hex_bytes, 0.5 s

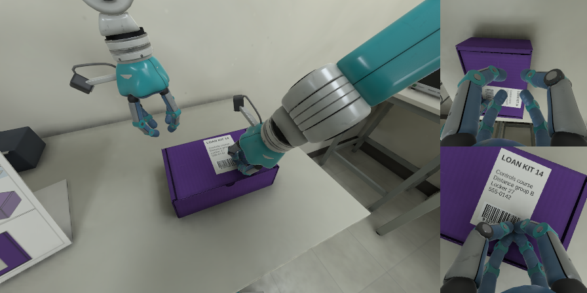R 48 288 255, -33 87 37, 94 35 2, 5, tips 0 -10 123, 10 0 123, 0 9 123, -9 0 123. L -120 208 279, 9 99 -3, -92 10 38, 30, tips 0 21 123, 21 0 123, 0 -22 123, -22 0 123. Base. Head -3 44. Camera 375, 0 69 72, 100 0 0

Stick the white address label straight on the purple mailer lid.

9E574791E800800800EFE8008008008008008008008008007F38007F9800800800800800800C2B800800800800800800800800800800800800800800800800800
